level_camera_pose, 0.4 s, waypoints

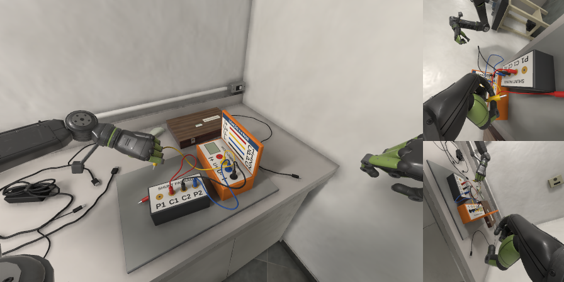R 307 247 192, 4 87 49, -79 -27 55, 14, tips 17 27 106, 17 68 108, 6 44 74, -10 40 66, -21 39 60. L -168 388 385, 41 81 42, -86 20 46, 0, tips 16 -36 105, 20 -56 107, 7 -45 63, -10 -42 57, -22 -42 51. Base. Camera 1438, 0 63 78, 100 0 0
R577562298504587549421473555014t500500500i500500500m500500500r500500500l500500500 L458597346541581542414520546000t500500500i500500500m500500500r500500500l500500500 B500500500

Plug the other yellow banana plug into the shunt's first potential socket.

Rm500500499r500500499 L459589335559549565422513561000t504484491i502515490m500500499l500500499
